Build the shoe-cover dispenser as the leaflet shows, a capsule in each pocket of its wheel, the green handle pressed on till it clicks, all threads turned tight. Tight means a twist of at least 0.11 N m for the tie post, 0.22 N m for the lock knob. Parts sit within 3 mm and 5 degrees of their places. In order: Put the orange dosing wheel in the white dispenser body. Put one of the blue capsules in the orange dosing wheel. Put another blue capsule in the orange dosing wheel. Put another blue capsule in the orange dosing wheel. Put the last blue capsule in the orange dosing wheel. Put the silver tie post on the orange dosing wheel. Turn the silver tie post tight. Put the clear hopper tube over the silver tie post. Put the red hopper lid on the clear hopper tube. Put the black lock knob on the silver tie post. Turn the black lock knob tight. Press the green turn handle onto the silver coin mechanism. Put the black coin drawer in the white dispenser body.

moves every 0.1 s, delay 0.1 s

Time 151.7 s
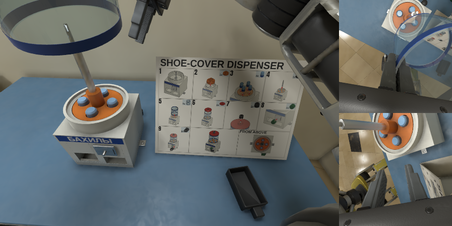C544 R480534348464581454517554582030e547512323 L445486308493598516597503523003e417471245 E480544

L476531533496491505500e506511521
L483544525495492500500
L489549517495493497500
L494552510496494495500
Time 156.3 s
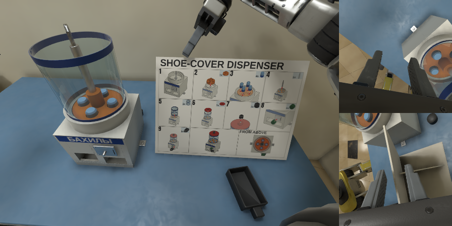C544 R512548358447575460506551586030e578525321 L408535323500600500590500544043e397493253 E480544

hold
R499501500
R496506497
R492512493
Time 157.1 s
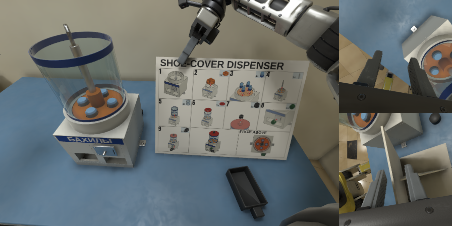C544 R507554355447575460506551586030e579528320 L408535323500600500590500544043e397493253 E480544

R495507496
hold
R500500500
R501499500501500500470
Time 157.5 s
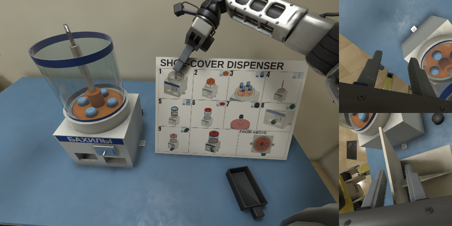C544 R505557353447575460506551586030e579529320 L408535323500600500590500544043e397493253 E480544

hold
hold
hold
hold
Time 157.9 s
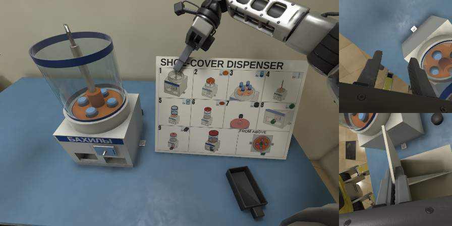C544 R505557353447575460506550586003e580529320 L408535323500600500590500544043e397493253 E480544

hold
R508500497e506497498
R518500495e515497493 Le502497500
R526499494500501500500
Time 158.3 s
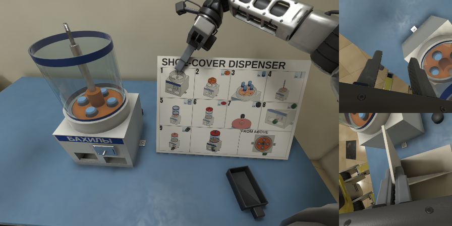C544 R509556352447575460506550586003e583528319 L407534323500600500590500544043e398493253 E480544

R529499494500502500500
R530499495499503500500
R530499496499503500500
R530500497500505500500
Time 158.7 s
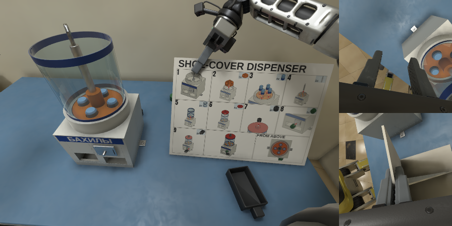C544 R520557350446575462509550586003e591529314 L408535323500600500590500544043e398492253 E480544

R530500499500506500500
R530499501500507500500
R529499503500508500500
R529500504500509500500
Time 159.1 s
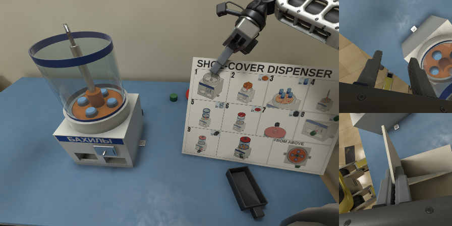C544 R534557350442575468518550585003e602530306 L408535323500600500590500544043e398492253 E480544

R530500505500510500500
R530500505500511500500
R529499506500511500500
R529499506500512500500
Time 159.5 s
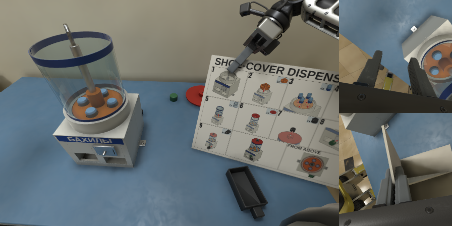C544 R545557351438575477530550581003e607530301 L408535323500600500590500544043e398492253 E480544

R529500507500512500500
R529500506499512500500
R527500506500511500500
R526501506500511500500
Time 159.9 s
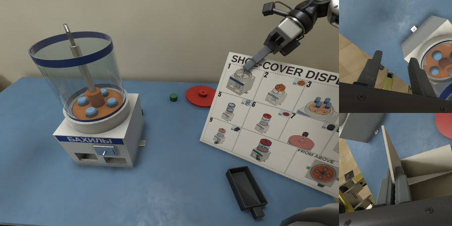C544 R557557354435575488543550575003e612530294 L408535323500600500590500544043e398492253 E480544

R524501506500510500500
R519500505500509500500
R513500503500506500500
R507500501500503500500
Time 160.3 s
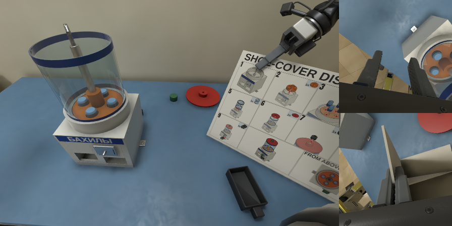C544 R566557356434575496553550568003e616530289 L408535323500600500590500544043e398492253 E480544

hold
hold
hold
R500500500500500500527
hold
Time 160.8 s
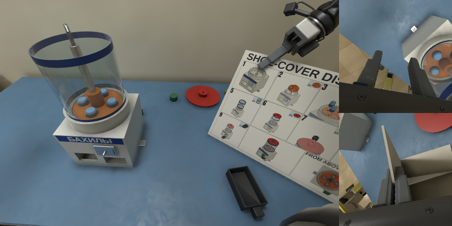C544 R567557357434575497554550568003e616530288 L408535323500600500590500544043e398492253 E480544

hold
hold
R503496500
R509490500
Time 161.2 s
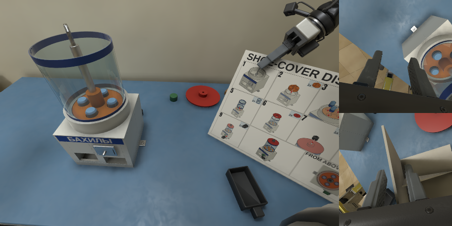C544 R567557357434575497554550568030e616530288 L408535323500600500590500544043e398492253 E480544

R516482501500501500500
R521476502
R521477504501504498500
R516483508503510496500
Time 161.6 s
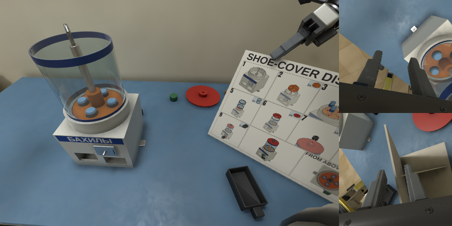C544 R576548357434575500556549566030e616529289 L408535323500600500590500544043e398492253 E480544

R510489514504515495532
R504494521504517494500
R501498527504517493500
R498501530504517492500
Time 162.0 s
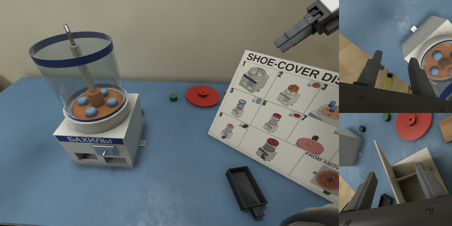C544 R578545366443580518574540554062e616528289 L408535323500600500590500544043e398492253 E480544

R497505531504517492500
R497508530503517493500e493496509
R498510528503516493500
R500511526503516492500
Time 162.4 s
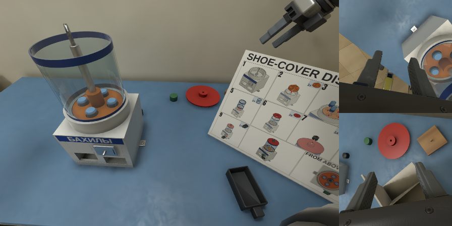C544 R577547378459585534589529535062e613527293 L408535323500600500590500544043e398492253 E480544

R500514525502517492500
R500515525502517492500
R500514525502517492500
R500514525501517492500
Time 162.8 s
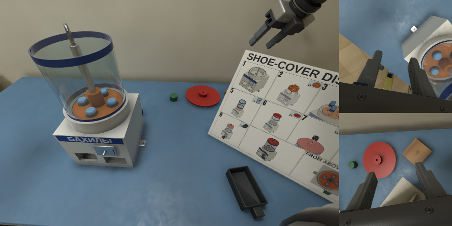C544 R577553388476587543597519516062e610527297 L408535323500600500590500544043e398492253 E480544

R500513525500517492500
R499511525500516492500
R500509522500515492500
R501508519500513493500
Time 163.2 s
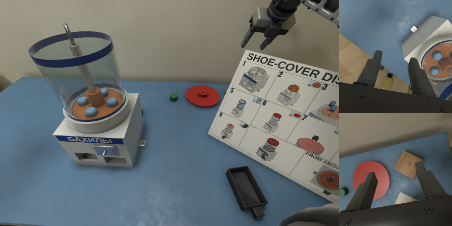C544 R577558399500589546599506489062e600526307 L408535323500600500590500544043e398492253 E480544

R501505515500510495500
R500503511500507497500
R500501506500504498500
hold
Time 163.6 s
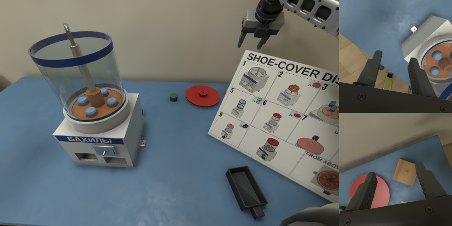C544 R578560404510589546598501478062e595525311 L408535323500600500590500544043e398492253 E480544

hold
hold
B499500504
B495500517
R499500500 L499500499 B489500535
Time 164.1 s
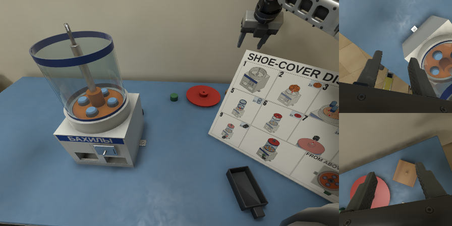C544 R578560404510588545597500478062e594525312 L408535323500600500590500544043e398492253 E480544

R498499500 B484499552
R498499500 B481499562
B481499565
R499500500 L500500500 B482499562
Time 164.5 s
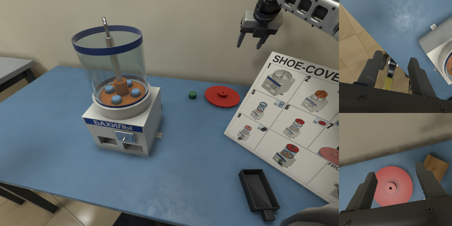C544 R577560405510588546597500478062e596525311 L407535323500600500590500544043e398492256 E480544

B485499552
B489499537
R502501500 B494500519
R502501500 L501500501
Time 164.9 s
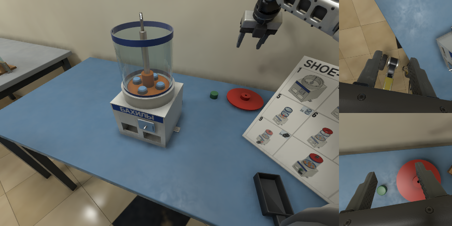C544 R577560405510588546597500478062e594525312 L407535323500600500590500544043e398493254 E480544

R503501500 L501500501
R501500500
hold
L500500500
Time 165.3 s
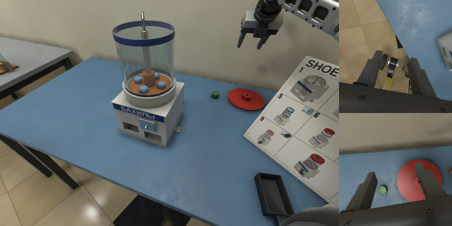C544 R578560404510588546597500478062e594525312 L407535323500600500590500544043e398492253 E480544

hold
hold
R502505498500503500500
R504510495500507500500
R507517492500512500500
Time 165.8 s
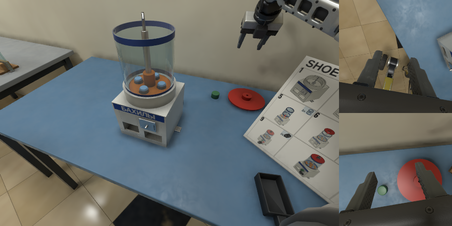C544 R578562403512588545596500473062e595526312 L408535323500600500590500544043e398492253 E480544

R508522490500515500500
R509526489500517500500
R509528489500518500500
R509529489500518500500
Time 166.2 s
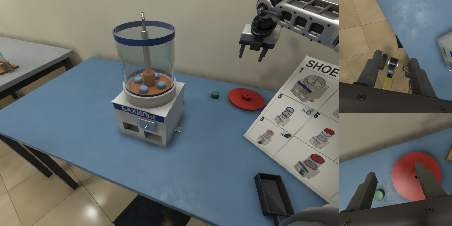C544 R582571400521588542589500454062e597528310 L408535323500600500590500544043e398492253 E480544

R509528489500518500500
R509528488499518500500
R509528487499518500500
R509527487500518500500
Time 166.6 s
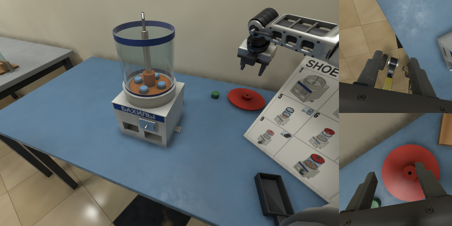C544 R585583395532589534573500432062e597532310 L408535323500600500590500544043e398492253 E480544

R508526488500517500500
R507523491500515500500
R504519494500513500500
R502514497500509500500
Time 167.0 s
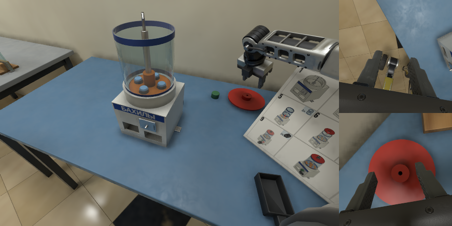C544 R589593390539588526555500416062e597536310 L408535323500600500590500544043e398492253 E480544

R500509499500506500500
R500505500
hold
hold
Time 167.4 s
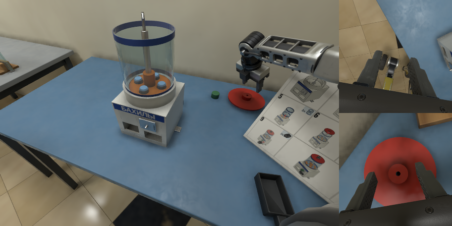C544 R589597390541588523548500412062e595537311 L407535323500600500590500544043e398492253 E480544

hold
R500507500
R500515500
R500521499
R501521500
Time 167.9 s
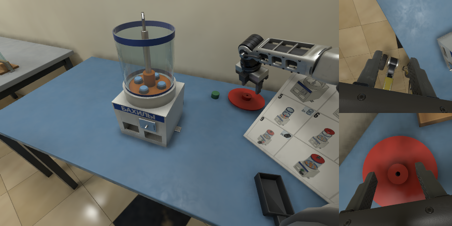C544 R589600390541588523549500413062e594539312 L407535323500600500590500544043e398492253 E480544

R500518500
R500514500
R500511500
R500509500
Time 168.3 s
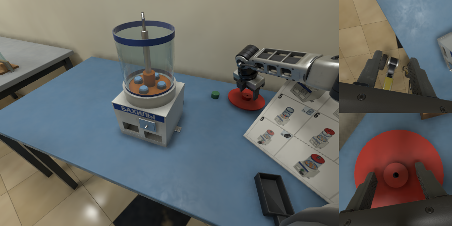C544 R589608389541588523548500412062e593542312 L408535323500600500590500544043e398492253 E480544

R500506500
hold
R500500500
R500499500499500499460
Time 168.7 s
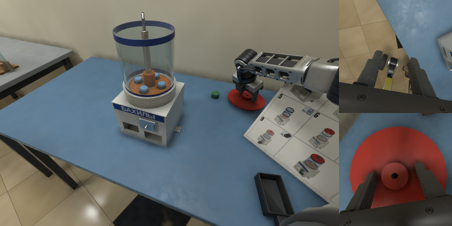C544 R589610390541588523549500413062e593543312 L407535323500600500590500544043e398492253 E480544

R500500500499500499460
R500500500500500500460
R500500500500500500490
R500500500500500500490
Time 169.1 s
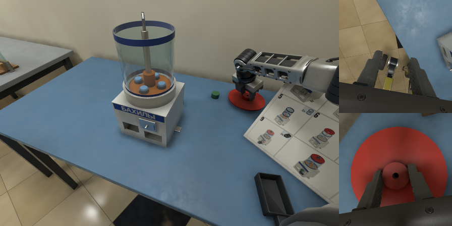C544 R589610390541588522549500413039e592543313 L408535323500600500590500544043e398492253 E480544

R500500500500500500490
hold
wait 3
E508492
E529471
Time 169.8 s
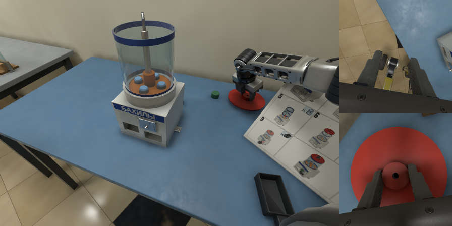C544 R589610389541588522548499413039e592543312 L408535324500600500590500544043e398492253 E480544

E553447
E564436
E554446
hold
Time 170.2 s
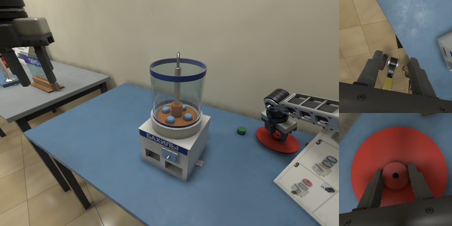C532 R619614366545588514530499405039e607547290 L428539339500600500597500525043e404497272 E492532

hold
hold
hold
hold
hold
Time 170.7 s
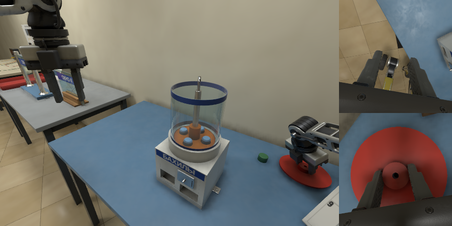C528 R630616356546588510522499402039e612549281 L437541343500600500598500518043e408499279 E496528

R500499500
R500490500
R499478500
R495463501500498500500e506483495
R490453500500496500500e507480495
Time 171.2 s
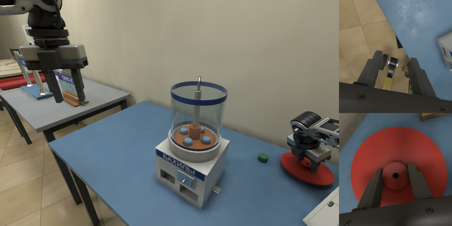C528 R629608356546588510523499403039e613545280 L437541343500600500598500518043e408498279 E496528

R484449500500496500500e505482496
R477450500500496500500e503483497
R470454500500495500500
R465457499499495500500
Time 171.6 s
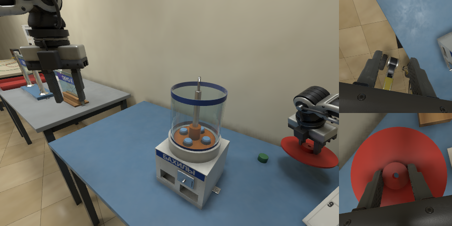C528 R620587356545588514530500405039e615537279 L437541343500600500598500518043e408499279 E496528

R461460500500495501500
R458462500500495501500
R458463500500496501500
R459462500500496501500
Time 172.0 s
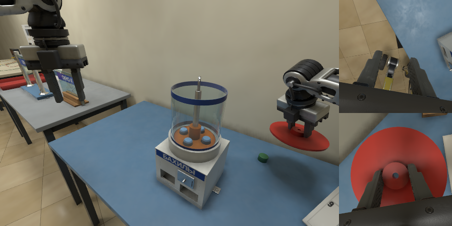C528 R605572356543589516536500407039e612534281 L437541343500600500598500518043e408498279 E496528

R460460500500495501500
R462458500500495501500e484475511
R465456500500495501500e482466509
R467455500500496501500e480461506
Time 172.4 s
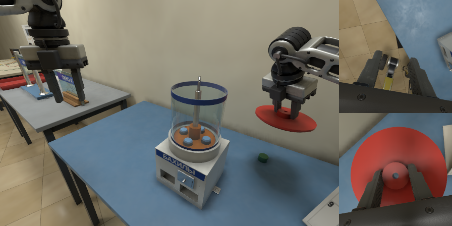C528 R589555356541589520542501409039e606526287 L437541343500600500598500518043e408499279 E496528

R468454500500496501500e478460503
R468453500500495501500e475458501
R466455500500495501500e472459499
R462459499501495501500e469460497
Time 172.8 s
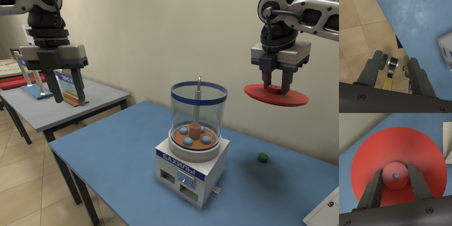C528 R575535356538590522548501412039e597509289 L437541343500600500598500518043e408499279 E496528

R458464498501495500500e465463496
R454469497500495500500e461466496
R451474497500495500500e459473498
R449479497500495500500e459483501
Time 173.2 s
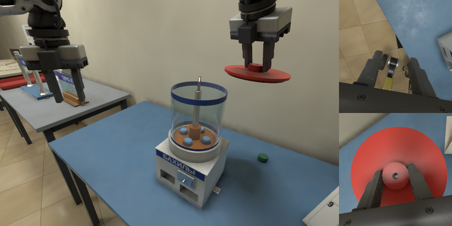C528 R556521355536590525554501416039e582493287 L437541343500600500598500518043e408499279 E496528

R447484496500495500500
R446488495501495500500e458490501
R449494495501494499500e461491498
R455499496501493498500
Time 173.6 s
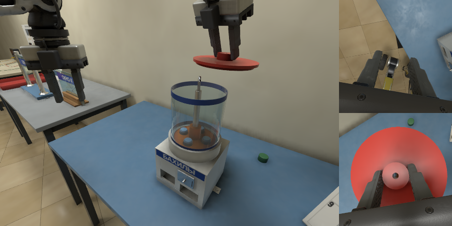C528 R531514353534590528561502421039e560486288 L437541343500600500598500518043e408498279 E496528

R468508498500493498500
R482516499500495498500
R493517500501497499500
R498514500
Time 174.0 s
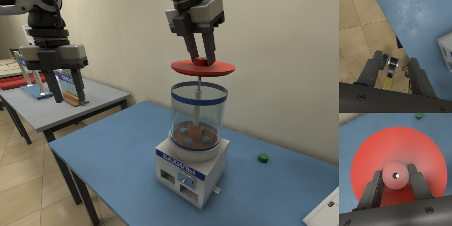C528 R522520353535588532567500426039e556487289 L437541343500600500598500518043e408498279 E496528

R500508500
hold
hold
hold
R500501499
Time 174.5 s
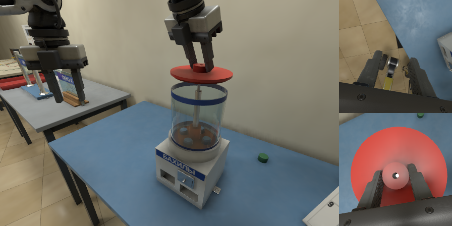C528 R522522353534588532568500426039e557488289 L437541343500600500598500518043e408499279 E496528

R499503499499500499500
R499504499
R499505500
R500505500
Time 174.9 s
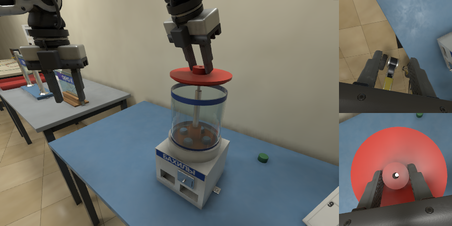C528 R521524352535588531568499426039e556488290 L437541343500600500598500518043e408498279 E496528

R500505500
R500505500
R500505500
R500505499
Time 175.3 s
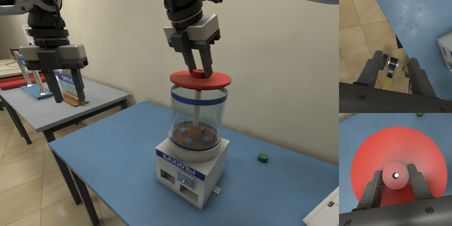C528 R521526353535588531568499426039e557489290 L437541343500600500598500518043e408498279 E496528

R500505499
R500505500
R500506500
R500506500
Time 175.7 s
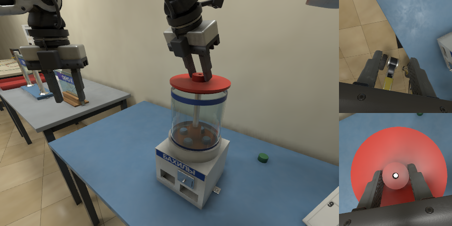C528 R521528352535588531568499426039e558489290 L437541343500600500598500518043e408498279 E496528

R501505500
R500505500
R500505500
R500506500
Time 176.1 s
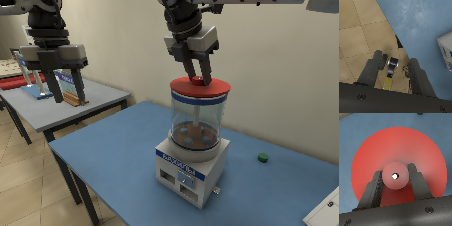C528 R521531352535588531568499426039e559490291 L437541343500600500598500518043e408498279 E496528

R500505500
R500504500
hold
hold
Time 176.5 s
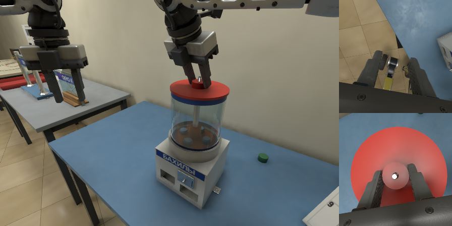C528 R522532353535588531568500426039e559490291 L437541343500600500598500518043e408499279 E496528

R500501500500500500517
hold
hold
hold
R500498500
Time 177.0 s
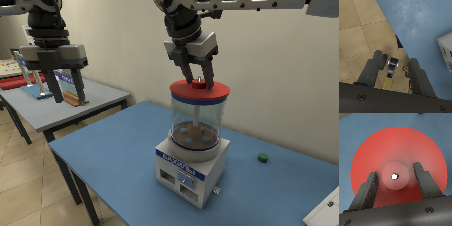C528 R522533352535588531568500426056e559490291 L437541343500600500598500518043e408499279 E496528

R500489500
R500480500500499500500
R500479501500494499500
R501483503501489499500
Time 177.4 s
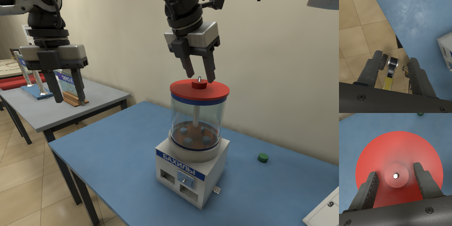C528 R522526353534588533570499429056e558489290 L437541343500600500598500518043e408499279 E496528

R503488508501484499500
R506493512501481499500
R509498517502481499500
R511501520502481499500
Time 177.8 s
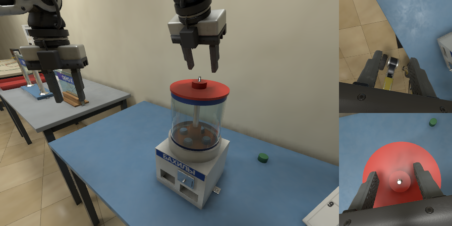C528 R524523357526587542586499449056e564489289 L437541343500600500598500518043e408499279 E496528

R514503524502480500500
R516505527502480500500
R519508530502481500500
R519510532502481500500
